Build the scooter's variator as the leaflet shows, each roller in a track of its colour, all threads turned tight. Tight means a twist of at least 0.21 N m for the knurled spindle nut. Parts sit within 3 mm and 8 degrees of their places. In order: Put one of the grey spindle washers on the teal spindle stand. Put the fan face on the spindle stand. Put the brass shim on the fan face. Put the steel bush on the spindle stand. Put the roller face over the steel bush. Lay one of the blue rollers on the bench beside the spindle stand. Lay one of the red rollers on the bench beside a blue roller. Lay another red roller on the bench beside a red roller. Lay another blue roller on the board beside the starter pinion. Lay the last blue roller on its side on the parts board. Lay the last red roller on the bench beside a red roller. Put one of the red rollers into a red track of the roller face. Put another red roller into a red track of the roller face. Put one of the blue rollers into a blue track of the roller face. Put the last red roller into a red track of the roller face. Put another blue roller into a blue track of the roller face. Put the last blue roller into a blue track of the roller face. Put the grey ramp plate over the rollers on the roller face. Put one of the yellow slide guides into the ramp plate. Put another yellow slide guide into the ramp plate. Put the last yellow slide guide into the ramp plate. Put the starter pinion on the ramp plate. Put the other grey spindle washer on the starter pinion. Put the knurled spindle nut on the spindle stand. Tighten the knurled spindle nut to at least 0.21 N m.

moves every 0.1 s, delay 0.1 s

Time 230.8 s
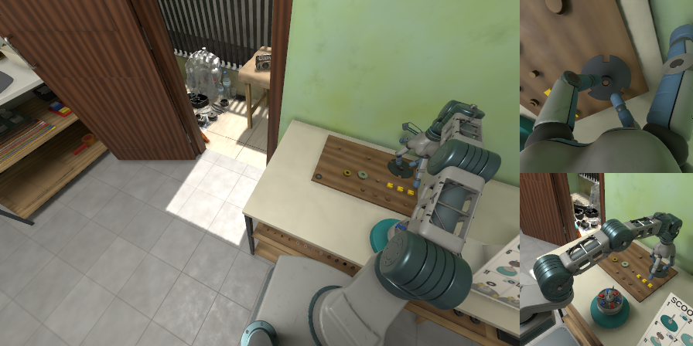C556 R658672380500600500599500483085t500446665i612500648m500550665r388500648e618596321

Rt500460493i482500510m500543493r518500510
R500500500t500480494
Rm500509497
hold
Rt500505499i493500500m500496499r507500500
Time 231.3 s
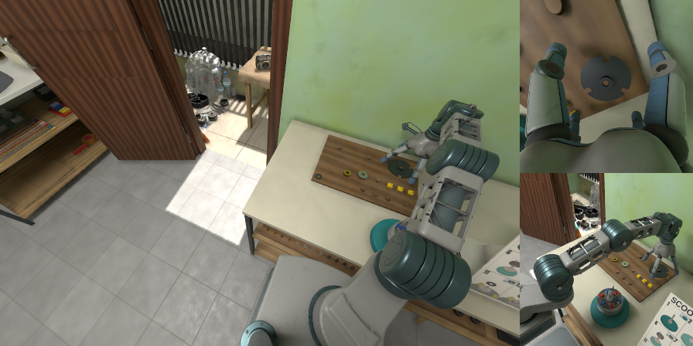C556 R658672380500600500598500482160t500407658i594500657m500593658r406500657e618596321

R499500500t500512499i487500500m500489499r513500500
R499501500t500511500m500489500
R499506500t500512500i489500500m500489500r511500500
R500511500t500512500i489500500m500489500r511500500
R500514500t500511500i489500500m500489500r511500500e502509499
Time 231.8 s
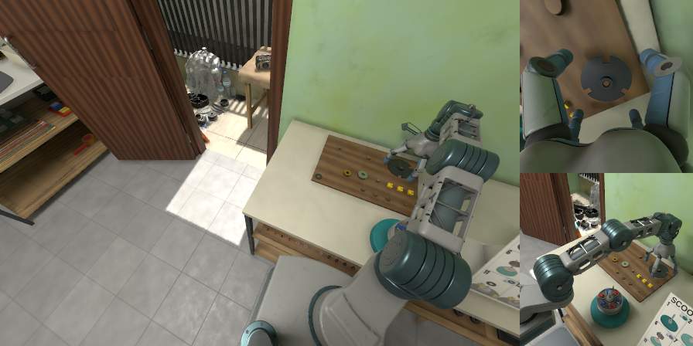C556 R658675380500600500598500482134t500425658i577500658m500578658r422500658e618597321

R500515500t500504500i496500500m500491500r509500500
R500512500t500503500i496500500m500496500r504500500
R500508500t500501500i499500500m500501500r499500500
Rt500507500i490500500m500492500r508500500
Rt500514500i479500500m500480500r520500500
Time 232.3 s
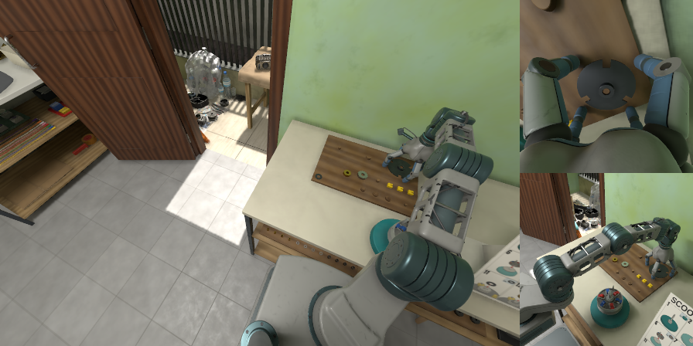C556 R658680380500600500598500482121t500431658i571500658m500571658r430500658e619600321

Rt500519499i471500498m500471498r529500498
Rt500510500i482500499m500482499r519500499
Rt500497500i499500500m500499500r501500500
Rt500510499i490500498m500490498r510500498
Rt500515498i484500497m500484497r517500497
